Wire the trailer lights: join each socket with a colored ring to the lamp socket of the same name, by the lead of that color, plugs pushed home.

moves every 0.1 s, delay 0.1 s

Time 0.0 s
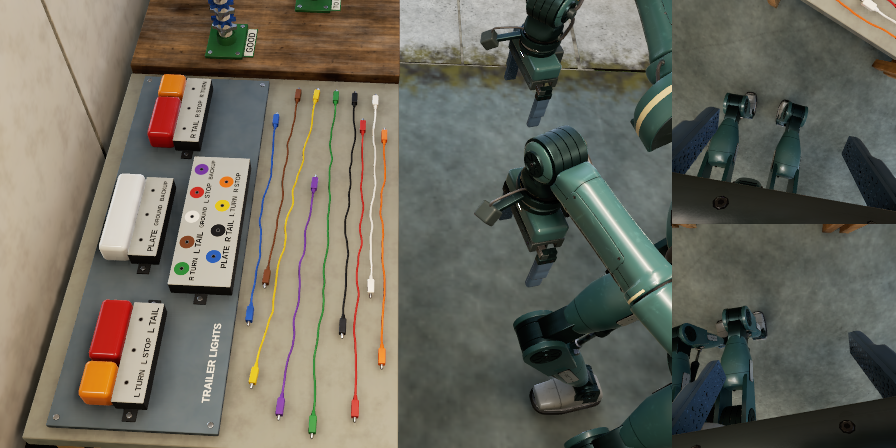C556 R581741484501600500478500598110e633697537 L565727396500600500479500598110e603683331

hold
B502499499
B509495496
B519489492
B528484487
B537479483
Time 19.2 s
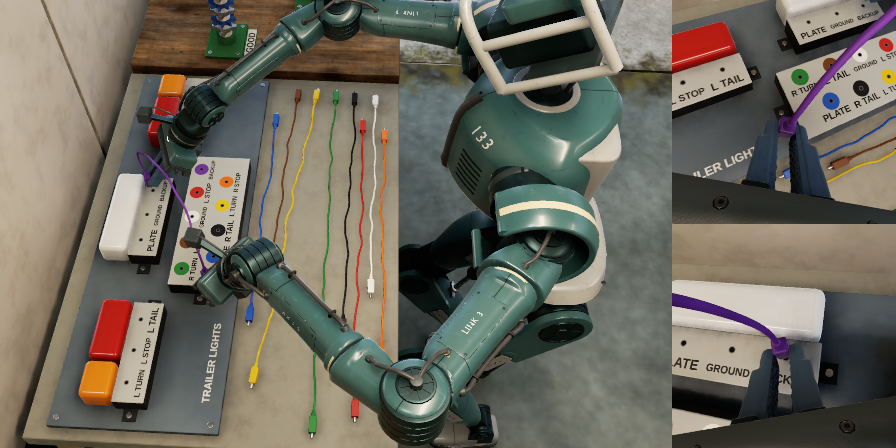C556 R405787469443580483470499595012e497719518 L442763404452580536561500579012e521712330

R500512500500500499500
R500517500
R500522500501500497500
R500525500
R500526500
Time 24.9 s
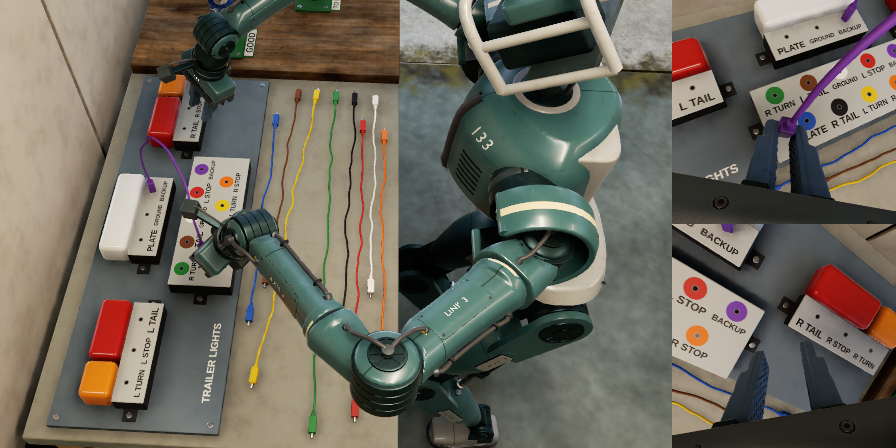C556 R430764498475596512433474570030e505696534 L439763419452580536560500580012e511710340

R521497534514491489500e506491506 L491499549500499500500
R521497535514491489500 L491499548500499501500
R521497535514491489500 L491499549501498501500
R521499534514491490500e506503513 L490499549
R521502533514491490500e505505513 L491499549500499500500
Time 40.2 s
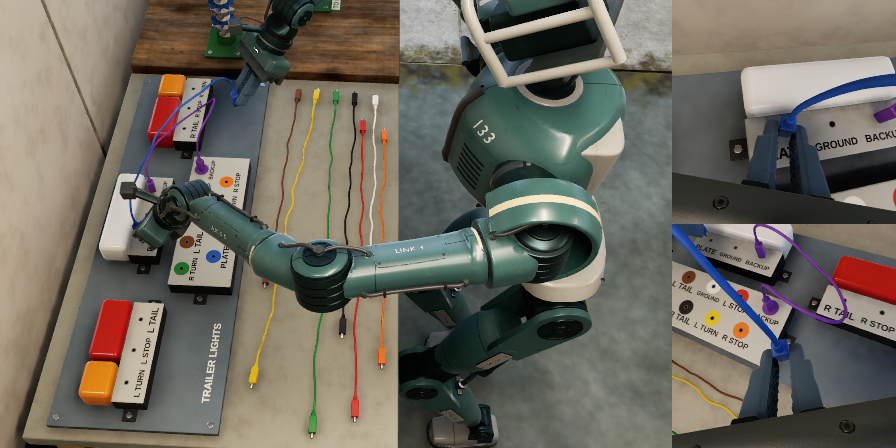C556 R447763502449580468446499584012e531710570 L404782440441577525539500592012e492722379

L499503500501500500500
L498507500
L498510500e500503504
L499510500
L500512500
L500515500500500499500
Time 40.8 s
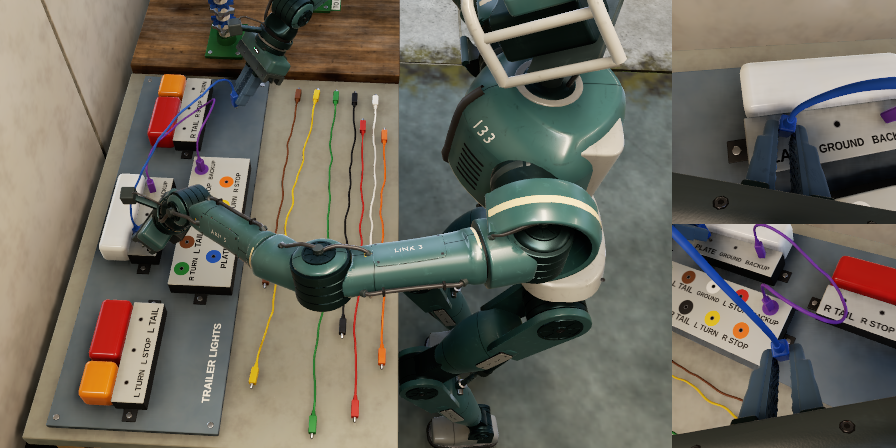C556 R447763502449580468446499584012e531710570 L403785441441576525539500592012e492723381

L500517500499500498500
L500518500
L500515500
hold
hold
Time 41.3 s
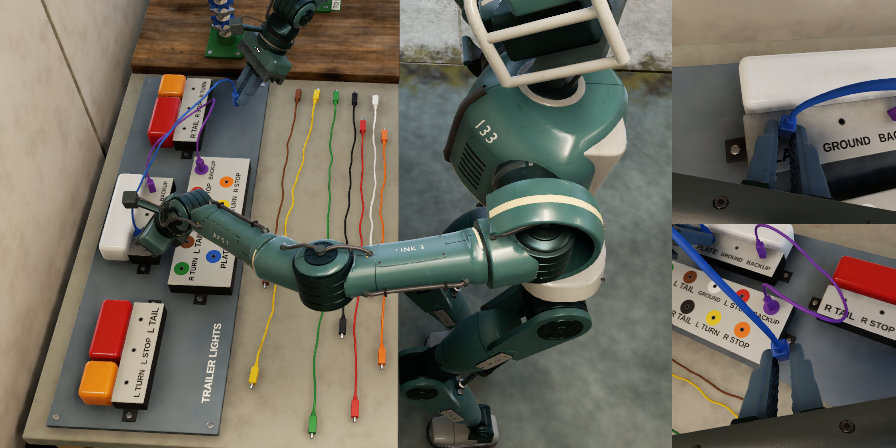C556 R448762502449580468446499584012e531710570 L403788440440576526539499592012e492725382

L500512500
L500509500499500499500
L499505500500500499500
L499502500500500499510
L499501500
hold
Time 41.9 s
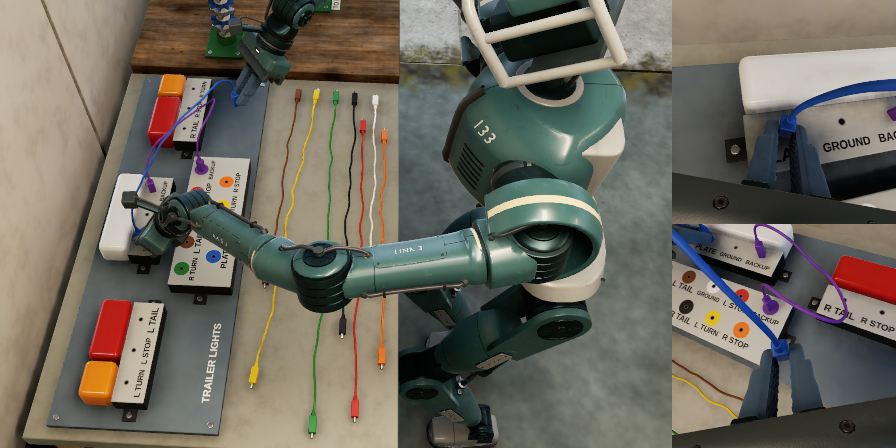C556 R447763502449580468446499584012e531711570 L403788440441576526539499592013e492725381

hold
L501499500
L504495498
L508489495
L514481492498501499500
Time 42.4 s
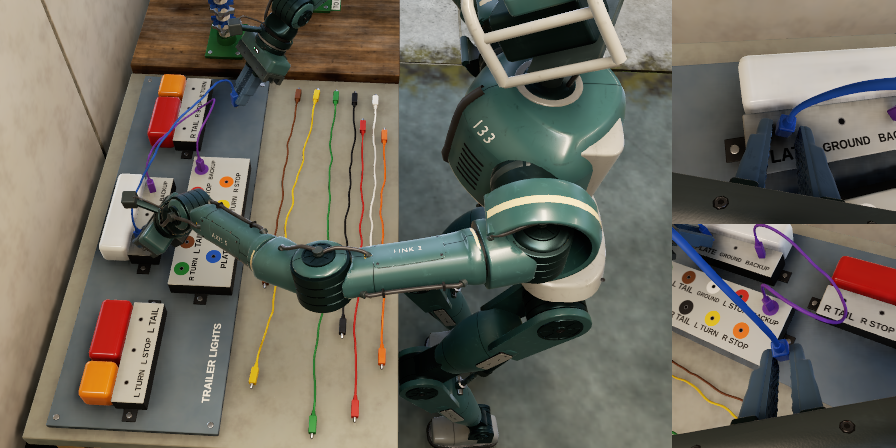C556 R447763502449580468446499584012e531710570 L403787440441577526539499592022e492725381

L518475489495503498508e503476478
Re500501500 L518473486491505495500e503473483
L517474483488507493500e502474490
L515476483486508491500
R501501499 L514477482485509491500
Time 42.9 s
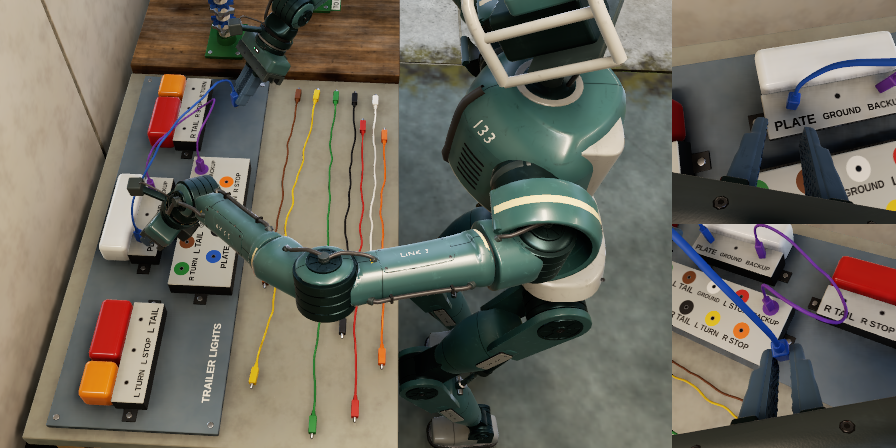C556 R447763502449580468446499584012e531711570 L412775434447582520545507589030e493713372

R504501494 L515479480484509491500
R509500486 L516482476484509491500
R516499475500501500500 L518488471484509490500
R521499465499502500500e490493492 L520493466484509490500
R522499458499502499500e484493488 L521496464484509491500e506488488
